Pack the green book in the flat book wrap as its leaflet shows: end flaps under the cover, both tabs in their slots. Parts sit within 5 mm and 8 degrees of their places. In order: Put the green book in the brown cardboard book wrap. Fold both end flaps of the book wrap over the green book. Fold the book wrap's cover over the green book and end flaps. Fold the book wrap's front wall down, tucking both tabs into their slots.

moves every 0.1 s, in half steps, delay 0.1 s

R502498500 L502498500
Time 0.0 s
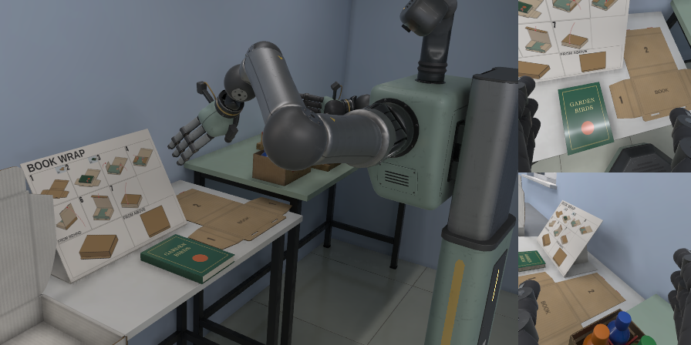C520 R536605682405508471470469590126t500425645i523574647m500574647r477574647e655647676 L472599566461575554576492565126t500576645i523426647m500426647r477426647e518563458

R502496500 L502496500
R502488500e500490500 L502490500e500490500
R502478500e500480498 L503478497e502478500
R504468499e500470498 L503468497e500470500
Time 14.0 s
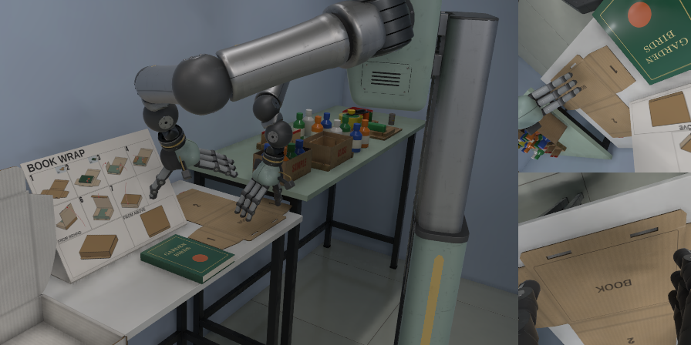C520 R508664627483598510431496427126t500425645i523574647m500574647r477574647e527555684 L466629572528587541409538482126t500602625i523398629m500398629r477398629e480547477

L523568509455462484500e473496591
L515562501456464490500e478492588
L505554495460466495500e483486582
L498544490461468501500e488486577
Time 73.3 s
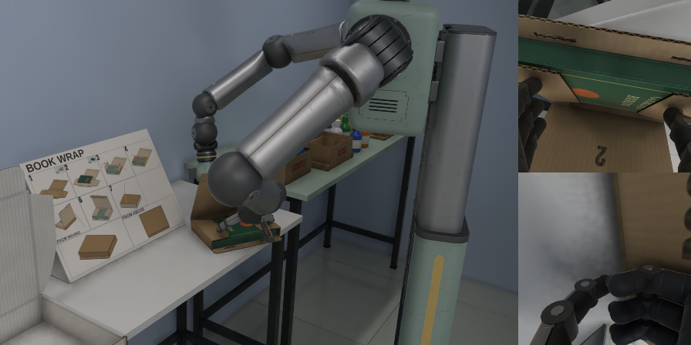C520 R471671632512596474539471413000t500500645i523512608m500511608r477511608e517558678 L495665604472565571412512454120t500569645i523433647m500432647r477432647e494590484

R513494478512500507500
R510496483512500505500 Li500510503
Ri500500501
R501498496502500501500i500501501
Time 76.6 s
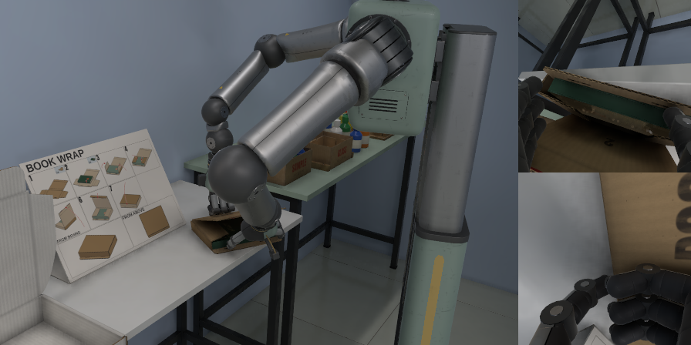C520 R474670626496600509541509409000t500500645i523511608m500511608r477511608e511557670 L504669589491565576409526467119t500569645i523433647m500432647r477432647e496583470

R501508498514502507500 L542456477494482499500t500494500i500509500r500509500
R501510498514502509500 L521444495496478499500i500503500m500505500r500504500e508500490
R501510498514500509500i500502503m500500501 L499454521499474496500t500500499i500503500m500505500r500504500
R500510500512500505500 L482476537502474493500t500500499i500503500r500503500
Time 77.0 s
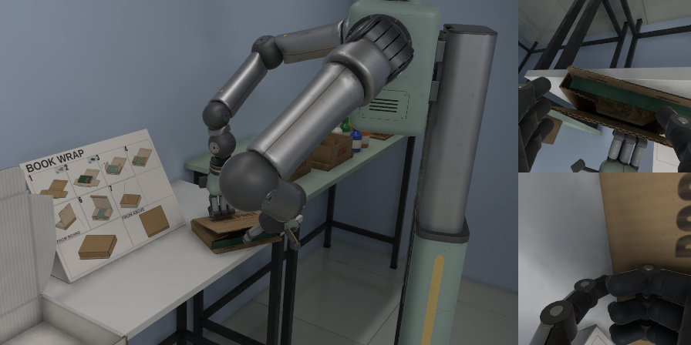C520 R475671626492598518540519410000t500500645i523511608m500511608r477511608e509557666 L512661585481568570414523454105t500561645i523441647m500439647r477441647e501584466

R500508500509502504500 L481492540502478493500t500499500m500503500
R500506502505502503500 L485500530503484495500t500497500
L493502514t500498501i500500499
Rr500501501 Lt500491501i500503500m500505500r500504500
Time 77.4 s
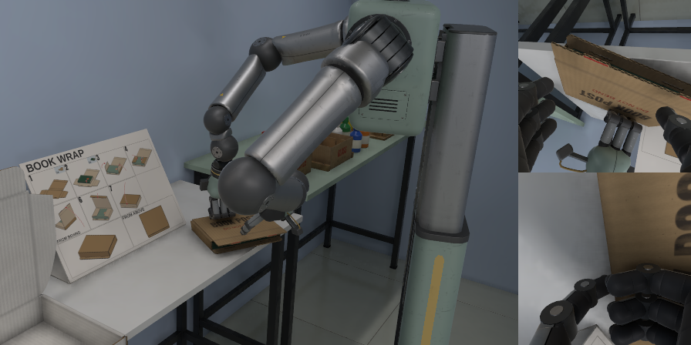C520 R475671626490597522540525412000t500500645i523511609m500511608r477511608e508558663 L508658592473568568424528441100t500561645i523443647m500443647r477443647e500589472

Lt500498500i500501500m500501500r500501500
L502500500t500496500i500502500m500502500r500501500
Lt500501499i500499500m500498500r500499500
Ri500501502m500501501r500501502
L502502501i500499500
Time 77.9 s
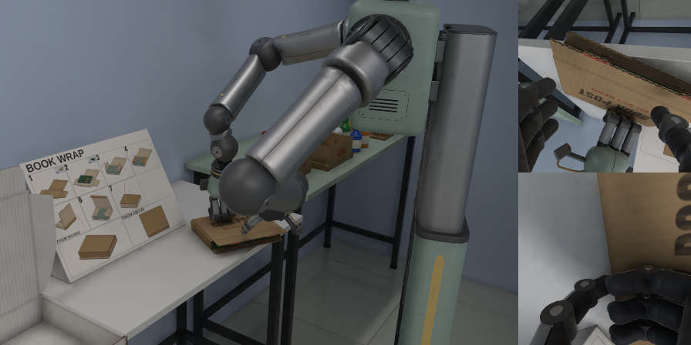C520 R475671626490597522540524412000t500500645i523511609m500511608r477511608e508558663 L508658592473568568424528441094t500556645i523445647m500445647r477445647e500589472

hold
Ri500501501 L500500502
Rm500501502
hold
